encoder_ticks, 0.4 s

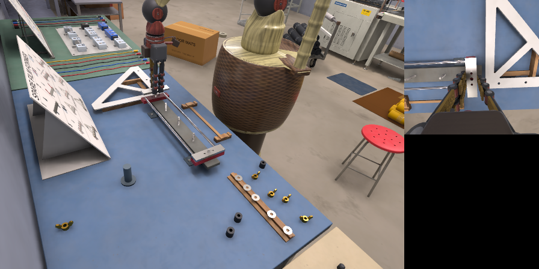R joints 1 11 42 104 0 23 -12, 477 -5 102, 0 0 -100, 19 -98 0, 27. Torso joints 314. Base. Camera 702 879 605, -36 -69 -63, -92 38 11
2057,2169,2528,3237,2052,2305,1910,27,314,0,0,2048

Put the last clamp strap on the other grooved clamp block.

2057,2180,2534,3231,2052,2292,1910,18,314,0,0,2048
